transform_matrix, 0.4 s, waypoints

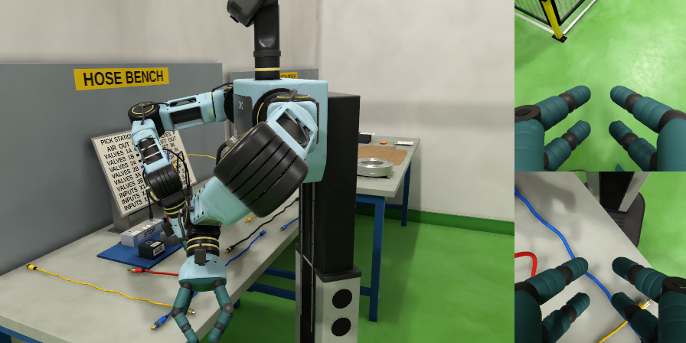R 238 -2 111, -33 -6 -94, -17 98 0, 20, tips 19 -18 131, 19 18 131, -19 18 131, -19 -18 131. L 276 369 147, 12 70 -71, 98 -17 0, 16, tips 19 16 131, 19 -16 131, -19 -17 131, -19 16 132. Base. Camera 329 948 574, -24 -94 -25, -97 26 -2
right matrix: -0.926 -0.175 -0.335 0.238 -0.165 0.985 -0.057 -0.002 0.340 0.002 -0.941 0.111; gripper: 0.020; thumb: 0.019 -0.018 0.131; index: 0.019 0.018 0.131; middle: -0.019 0.018 0.131; ring: -0.019 -0.018 0.131
left matrix: 0.121 0.985 0.124 0.276 0.698 -0.173 0.695 0.369 0.706 0.002 -0.708 0.147; gripper: 0.016; thumb: 0.019 0.016 0.131; index: 0.019 -0.016 0.131; middle: -0.019 -0.017 0.131; ring: -0.019 0.016 0.132
base: 0.000 0.000 0.000

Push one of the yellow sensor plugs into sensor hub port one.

right matrix: -0.786 0.145 -0.601 0.260 0.114 0.989 0.090 0.025 0.608 0.002 -0.794 0.115
left matrix: 0.121 0.985 0.124 0.276 0.698 -0.173 0.695 0.370 0.706 0.002 -0.709 0.146; middle: -0.019 -0.017 0.132; ring: -0.019 0.017 0.132
